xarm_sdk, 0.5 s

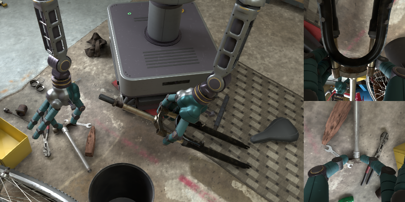R 358 -547 69, 19 -5 -98, 38 -92 12, 41, tips 0 -36 231, 37 164 207, 0 32 234, -37 164 207. L 556 -98 215, -10 -45 -89, 97 -24 1, 116, tips 0 77 232, 37 -66 234, 0 -67 234, -37 -74 234. Camera 1372 -421 1402, -62 18 -76, 20 98 7
right.set_servo_cartesian([358.0, -547.5, 68.9, 173.1, -9.2, 23.3])
right.set_gripper_position(171)
right.move_thumb(0.0, -36.3, 231.5)
right.move_index(36.8, 164.0, 206.8)
right.move_middle(0.0, 32.5, 234.2)
right.move_ring(-36.8, 163.8, 206.9)
left.set_servo_cartesian([556.3, -98.3, 215.1, 179.1, 27.6, 75.8])
left.set_gripper_position(490)
left.move_thumb(0.0, 77.5, 231.7)
left.move_index(36.8, -66.1, 234.5)
left.move_middle(0.0, -67.1, 234.4)
left.move_ring(-36.8, -73.6, 234.2)

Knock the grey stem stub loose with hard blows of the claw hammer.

right.set_servo_cartesian([367.1, -556.9, 33.2, 172.2, -8.9, 23.5])
right.set_gripper_position(167)
right.move_thumb(0.0, -35.0, 231.5)
right.move_index(36.9, 162.3, 207.6)
right.move_middle(0.0, 32.5, 234.4)
right.move_ring(-36.9, 163.9, 206.7)
left.set_servo_cartesian([556.5, -97.5, 220.5, 179.6, 27.8, 76.0])
left.set_gripper_position(427)
left.move_thumb(0.0, 57.9, 231.3)
left.move_index(36.9, -57.8, 234.2)
left.move_middle(0.0, -57.8, 234.1)
left.move_ring(-36.9, -62.4, 234.0)
